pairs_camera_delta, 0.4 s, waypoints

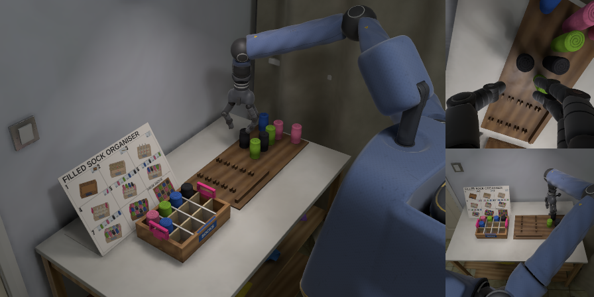R 74 -96 1994, 0 84 55, 96 15 -22, 54, tips 0 -39 176, 15 38 178, -15 38 178. Base. Camera 1960, 0 -83 -56

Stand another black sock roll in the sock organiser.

position x=+20 y=-9 z=+44 rotation rx=+0.5 ry=+0.1 rz=+0.0 thumb thumb_x=+0 thumb_y=+1 thumb_z=+0 index index_x=+0 index_y=+0 index_z=+0 middle middle_x=+0 middle_y=+0 middle_z=+0 | base forward=+0 left=+0 turn_left=+0.0
